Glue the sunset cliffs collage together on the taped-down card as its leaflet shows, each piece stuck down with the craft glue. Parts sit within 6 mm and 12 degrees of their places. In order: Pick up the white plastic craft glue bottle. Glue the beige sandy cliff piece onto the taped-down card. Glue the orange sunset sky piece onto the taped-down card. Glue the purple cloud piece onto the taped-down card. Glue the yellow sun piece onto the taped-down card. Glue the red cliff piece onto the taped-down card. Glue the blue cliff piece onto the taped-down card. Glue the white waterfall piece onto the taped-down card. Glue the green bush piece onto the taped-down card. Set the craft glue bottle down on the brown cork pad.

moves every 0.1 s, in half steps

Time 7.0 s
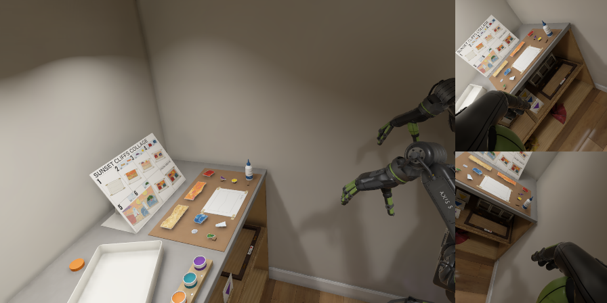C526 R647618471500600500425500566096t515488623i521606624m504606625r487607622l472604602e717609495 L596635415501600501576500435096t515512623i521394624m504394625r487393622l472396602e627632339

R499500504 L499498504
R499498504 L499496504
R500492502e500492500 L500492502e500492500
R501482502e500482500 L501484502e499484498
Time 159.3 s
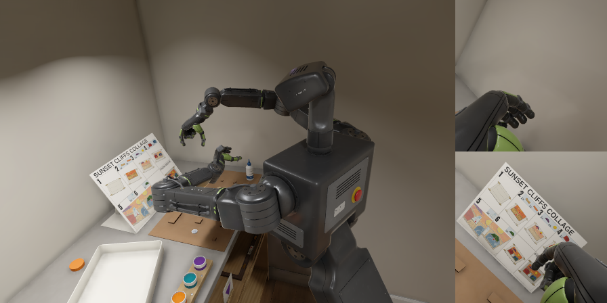C526 R459623523500600500402500520047t515505623i515589624m506543575r490540566l479539559e558586521 L501650542575528560558517420064t515493624i521414625m504413625r488413622l473411609e450622427

hold
L502498499
L502498499
hold
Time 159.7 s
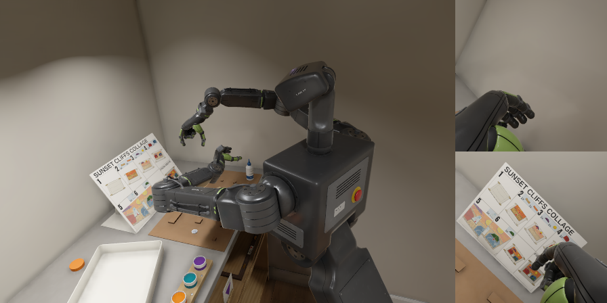C526 R459623523500600500402500520047t515505623i515589624m506543575r490540566l479539559e558586521 L501650542575528560558517420064t515493624i521414625m504413625r488413622l473411609e450623427

hold
hold
hold
hold
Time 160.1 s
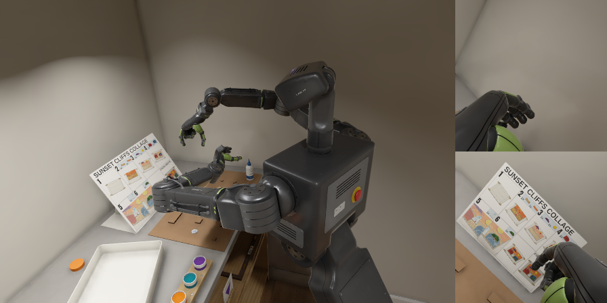C526 R459623523500600500402500520047t515505623i515589624m506543575r490540566l479539559e558586521 L501650542575528560558517420064t515493624i521414625m504413625r488413622l473411609e450623427

done
